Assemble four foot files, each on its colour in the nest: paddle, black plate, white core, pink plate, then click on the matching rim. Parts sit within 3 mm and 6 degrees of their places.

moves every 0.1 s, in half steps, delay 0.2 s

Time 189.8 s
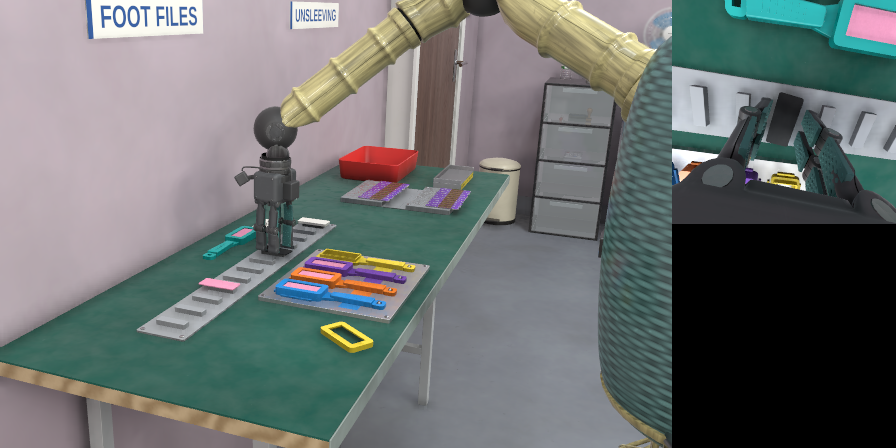C517 R470617601500600500546500589040e568487602

R500502500
R500500500
R500500500500500500487
hold
hold
hold
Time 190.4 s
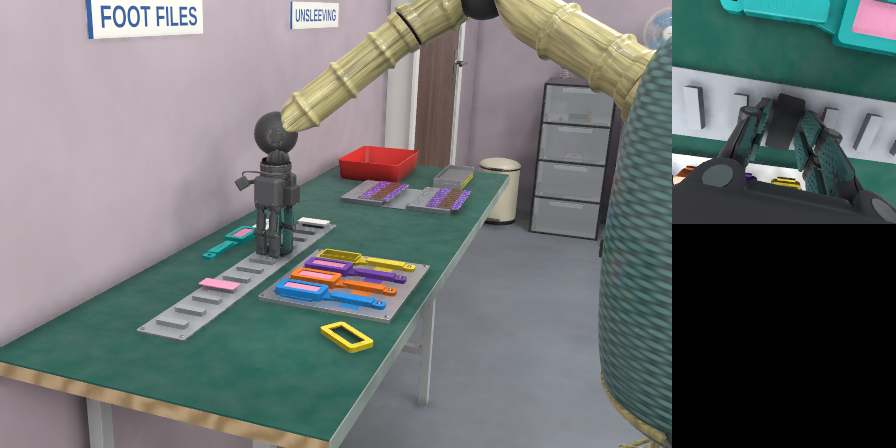C517 R470619601500600500546500589040e567489603

R499490498
R499476498500498500500
R510460498500496500500
R528450494500494500500
R552454488500494500500e551456511
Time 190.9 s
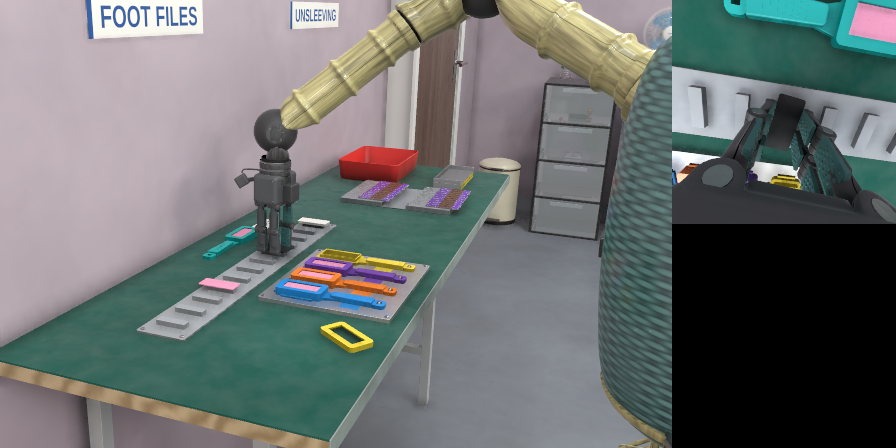C517 R470616601500600500546500589030e568488602

R576472484500492500500e559456516
R586488482499492498500e561460515
R582496482499492498500e554468514
R572502484501492497500e544476511
R558504488501492497500
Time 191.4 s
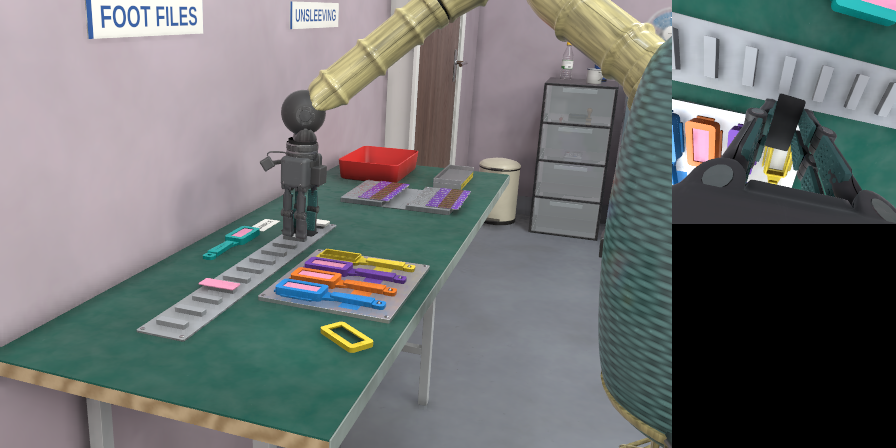C517 R486607598499600500540500592030e581476605

R542510490499494498500
R524514494
R510512498
hold
hold
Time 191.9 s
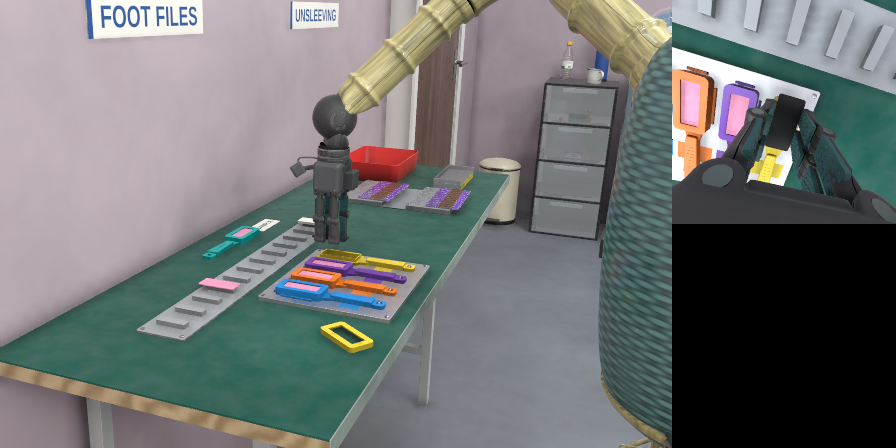C517 R500609595500600500534500594030e590472607

hold
R511508495
R521518493500498500500
R521520493
R517520495500500500500
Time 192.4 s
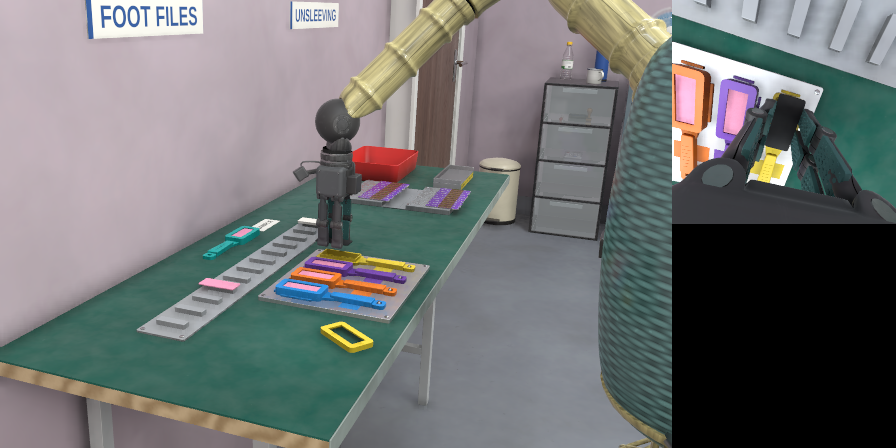C517 R502611594500600500534500594030e589472607

R509514496
R502508499500500500510
R500502500500500500503
R500498500500500500506
R500482500e512494503
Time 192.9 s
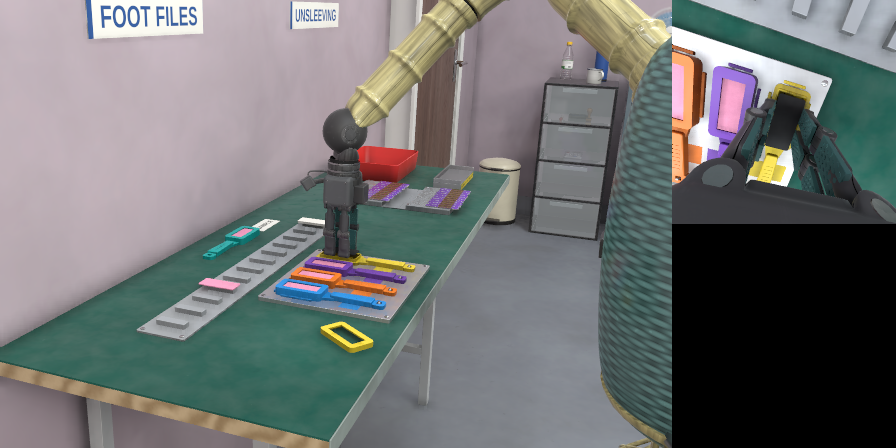C517 R504615593500600500534500594038e589473607

R500464504e521490504
R493456529e526494510
R484460557500500500503e526506519
R475476583e521524528
R472492600e512536532
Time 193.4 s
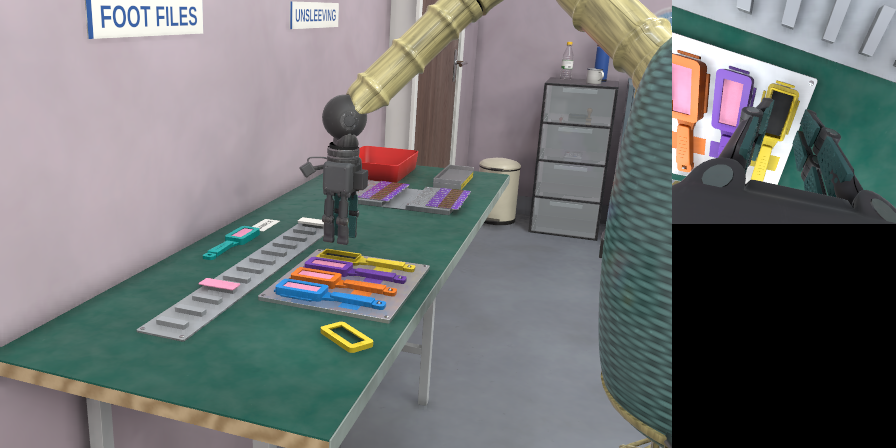C517 R503608598500600500534500594040e593471608

R471498604e505540531
R472498606e499540527
R471500604e495542524
R471500602503502501500e491542519
R473502597e488542516
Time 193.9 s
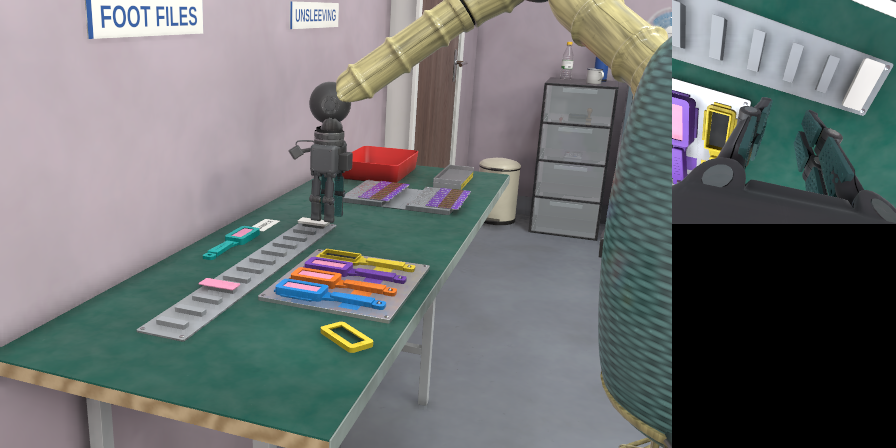C517 R496606625500600499534501594040e596480616

R476504589
R481508572
R484514553
R491518530
R496522511
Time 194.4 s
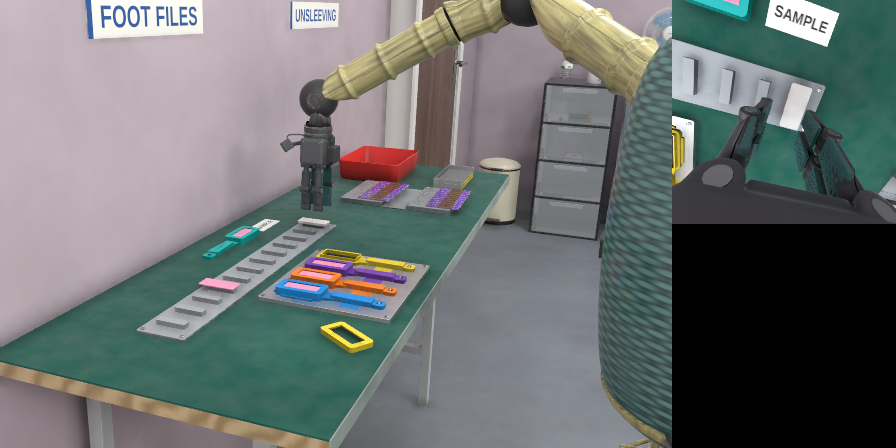C517 R490607649500600500535500594040e593492621

hold
R501504497
hold
hold
R499512498
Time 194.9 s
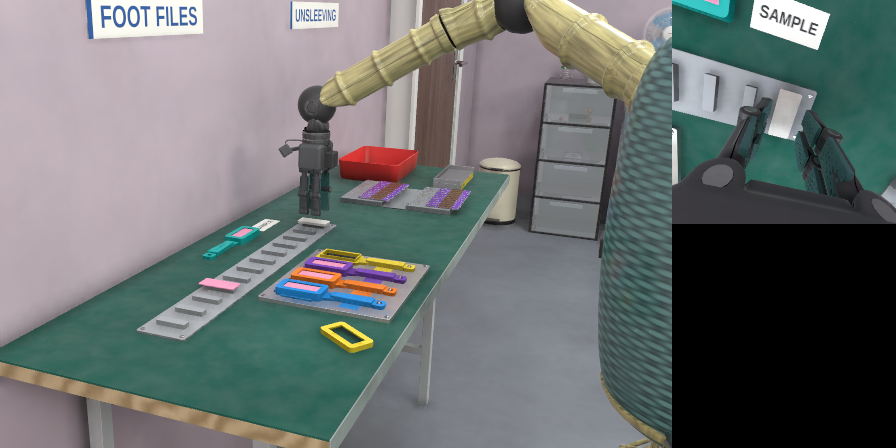C517 R489611652500600500535500594040e590495621

R500524500
R498528501
R498524501500498500500
R499514498
R501506497
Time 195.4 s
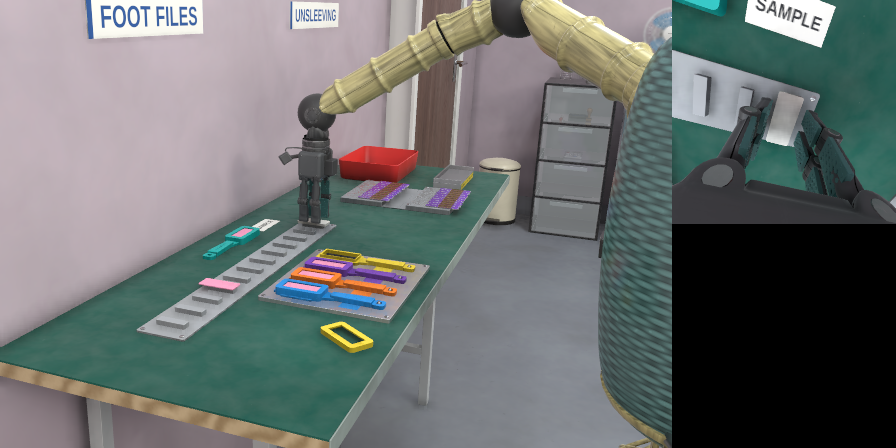C517 R489616652500600500535500594040e589497622

hold
hold
R499500498500500500487
hold
hold
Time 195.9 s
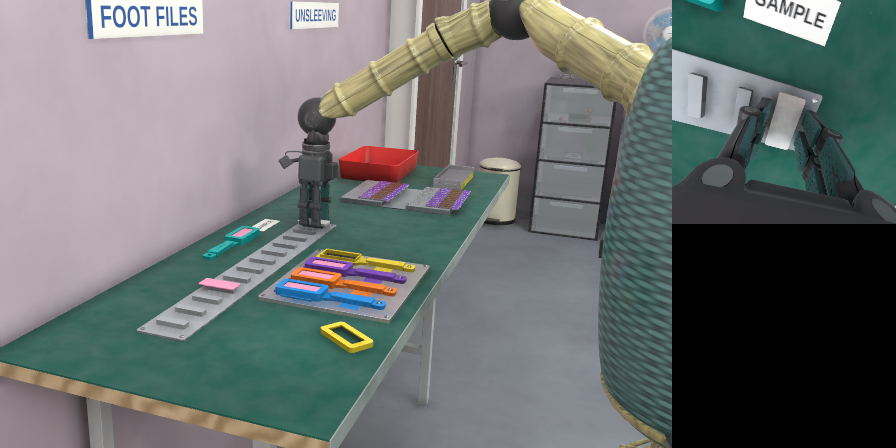C517 R489618652500600500534500594039e588499622

R500498500
R500496500
R500482500500500500496e510496502
R500464496e514488503
R505450476
R510446452
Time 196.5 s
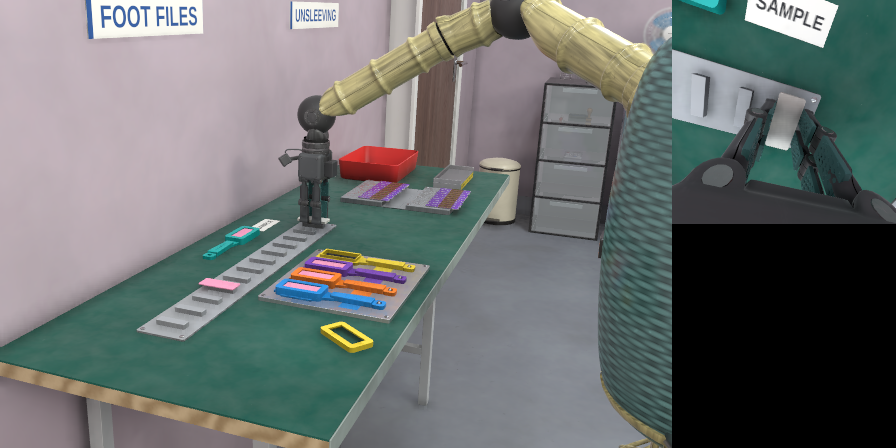C517 R489615652500600500534500594030e589498622

R516460421
R518480402
R519494393e509456481
R521498393e506462480
R521498393e500462476
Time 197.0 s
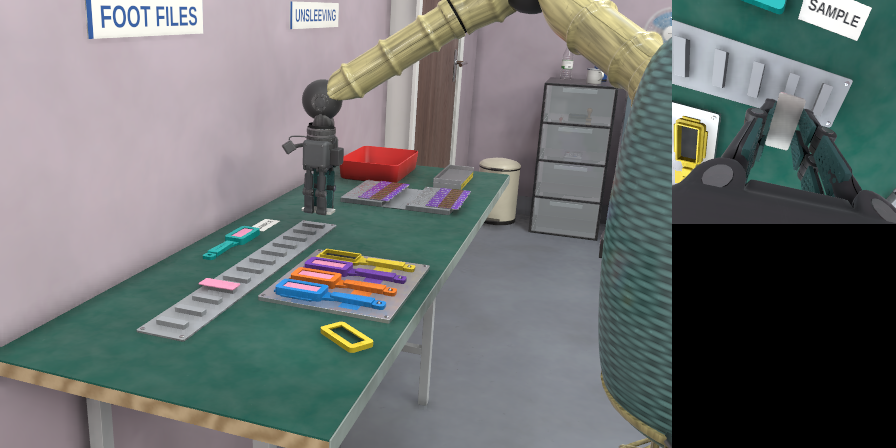C517 R492606633499600501534499594030e594486618

R522500395e495462474
R519500398e492464473
R516502408
R515508426
R512512442
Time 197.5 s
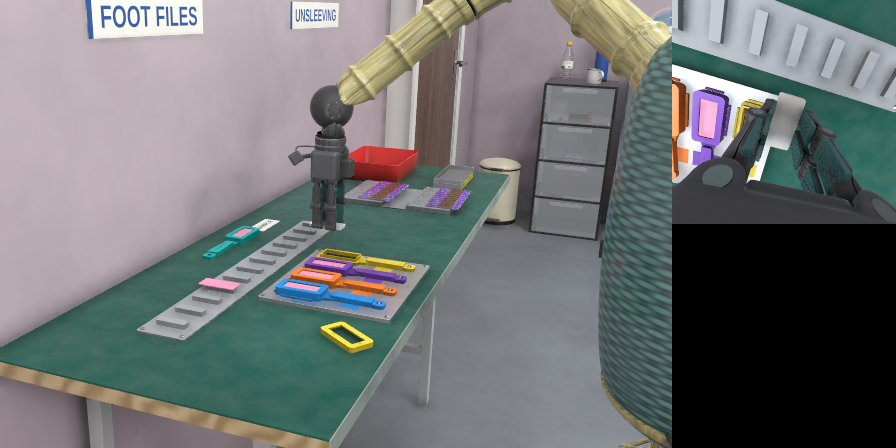C517 R498606605500600501534499594030e593475611

R507518466
R501520487
R501514497
R500504500
hold
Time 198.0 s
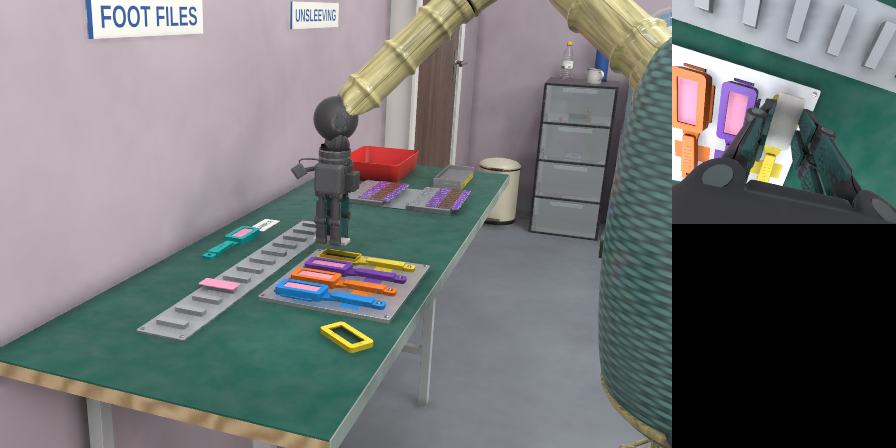C517 R500610595500600500534500594030e589472606

hold
R511508495
R523516492e508502508
R523520492
R516520493
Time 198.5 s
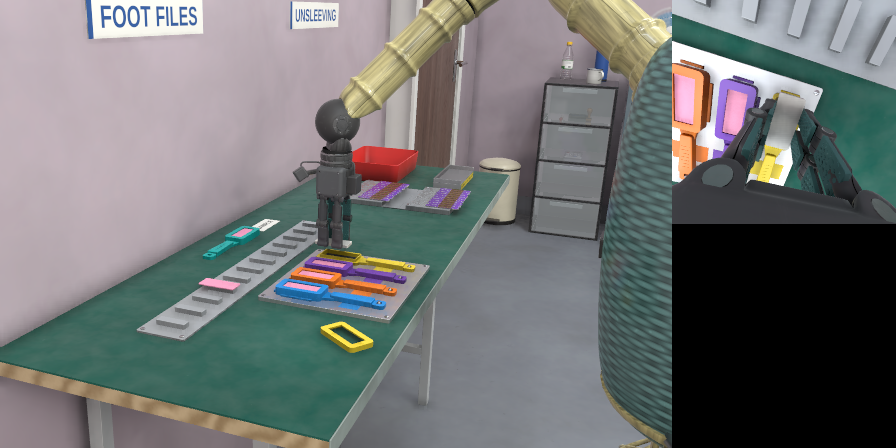C517 R502612594500600500534500594030e589472607

R508516494
R504506498500502500510
R502502499500502500503
R500498500500500500507
R500482500
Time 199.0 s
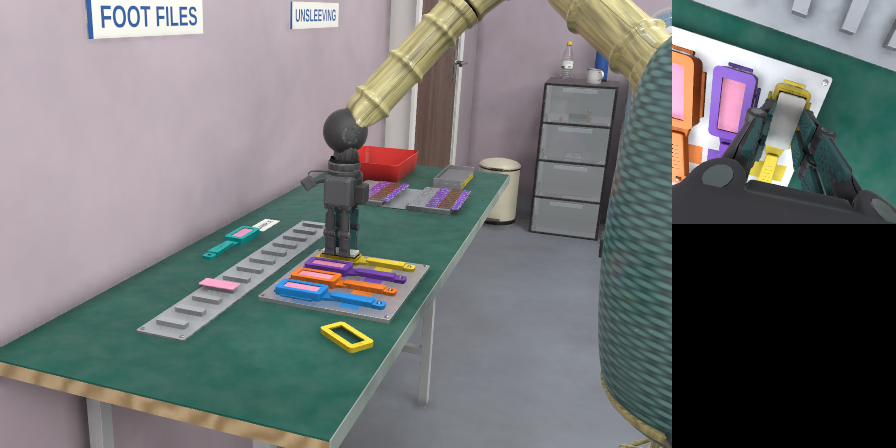C517 R505615593500600500535500594034e589473607

R497466497
R479456481
R453456464500500500503e482490479
R432472449e457500471
R422488440e435508461
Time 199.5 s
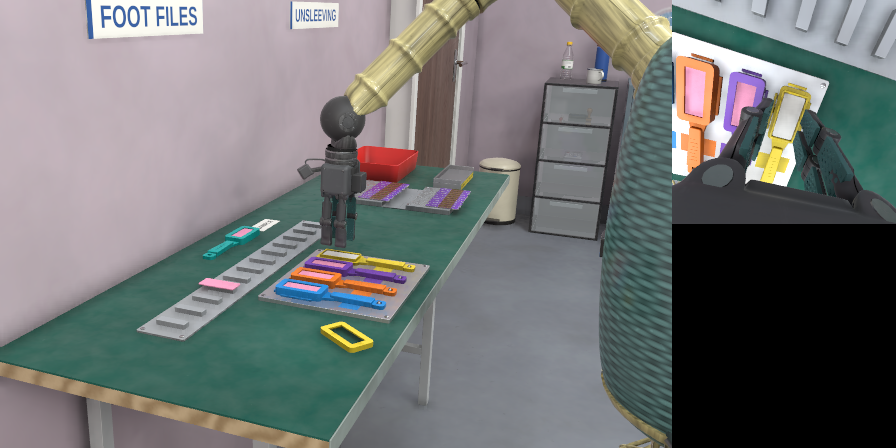C517 R502608591500600500534500594040e590470606

R415496437e427514458
R414498433e426518456
R414500433e428520455
R414500433e429524452
R415500435e433524453
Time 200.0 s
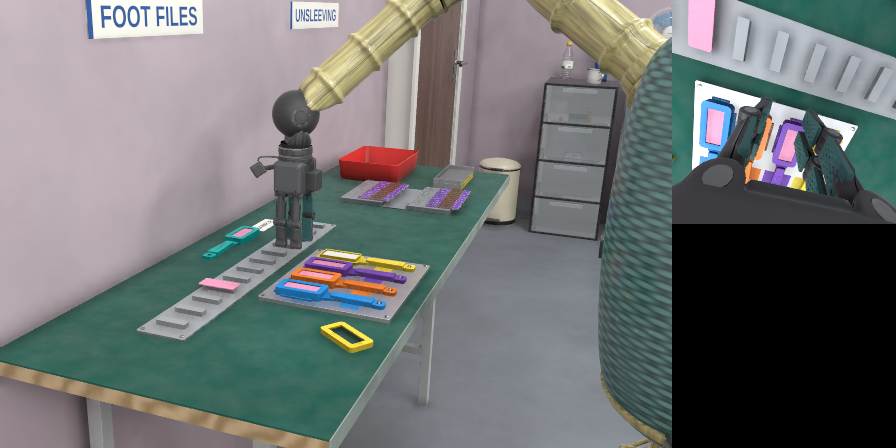C517 R480605574500600500535499594040e574472595

R417500436e435526452
R422502440e441528454
R428506446
R444516457
R462524469498502501500
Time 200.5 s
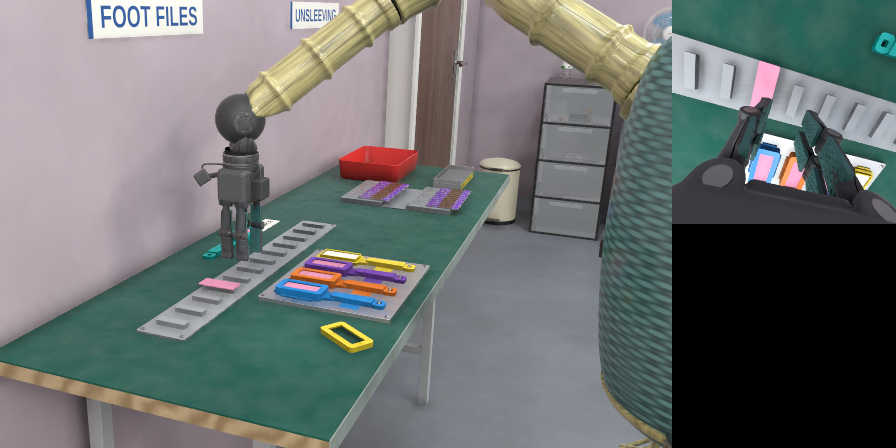C517 R457606557500600500535499594040e555479582

R480526485
R495524498
R501514502
hold
hold
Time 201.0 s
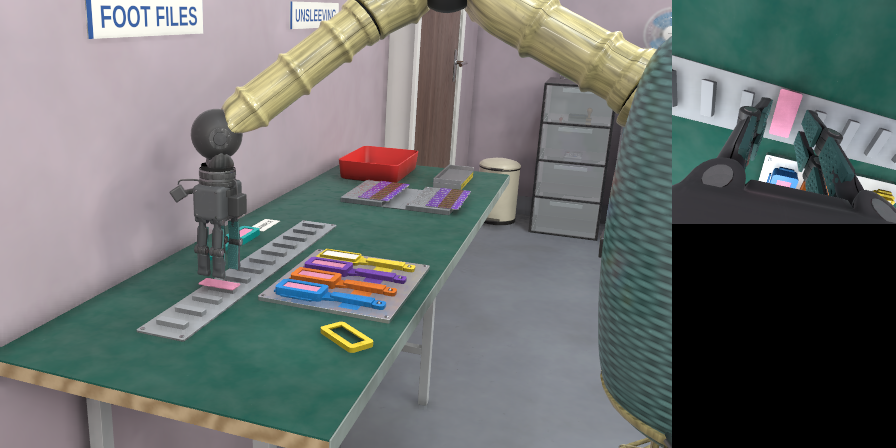C517 R450612552500600500535500594040e547486576

hold
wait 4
R501512502
R501526502500498500500
R500532500e490520502
R499528498e492518501
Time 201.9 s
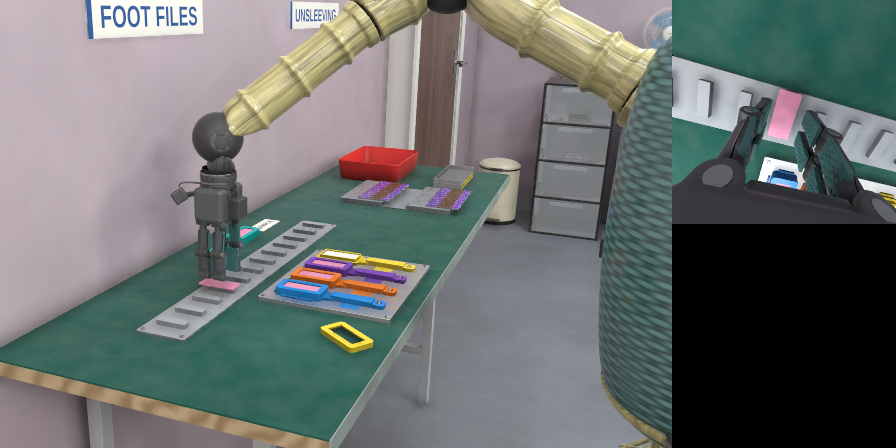C517 R450614552500600500535500594040e546487576

R499516498e496510500
R500506500e498504501
hold
hold
R500500500500500500486
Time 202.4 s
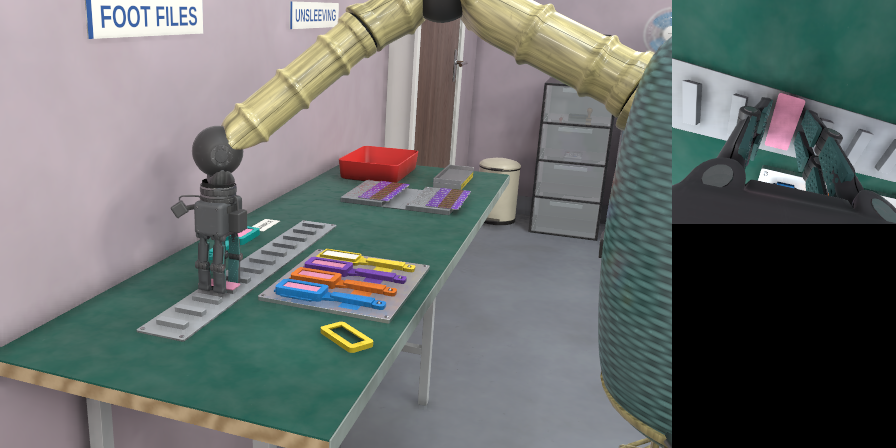C517 R450619552500600500535500594040e544490576

hold
hold
hold
R501496497
R501482497
R503466501
